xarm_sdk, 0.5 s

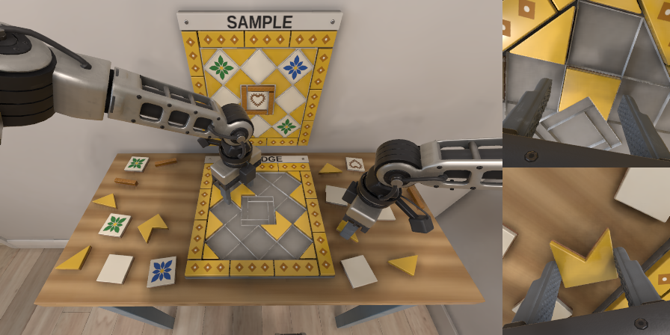R 348 -240 35, 0 0 -100, -75 66 0, 54. L 444 23 41, 0 0 -100, 70 -72 0, 68. Base. Head -1 49. Camera 118 -2 503, 66 -1 -75, -2 -100 0
right.set_servo_cartesian([348.0, -240.2, 34.9, -179.9, 0.1, -131.0])
right.set_gripper_position(415)
left.set_servo_cartesian([444.3, 22.8, 41.3, 180.0, -0.1, 44.1])
left.set_gripper_position(523)
base.move(0.0, 0.0, 0.0)
head.move(-1.3, 48.9)

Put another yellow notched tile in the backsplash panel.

right.set_servo_cartesian([384.6, -176.2, 62.0, -180.1, -0.1, -166.7])
right.set_gripper_position(339)
left.set_servo_cartesian([414.0, 102.5, 61.7, 180.0, 0.0, 42.3])
base.move(-0.1, 0.0, 0.0)
head.move(-1.3, 48.8)
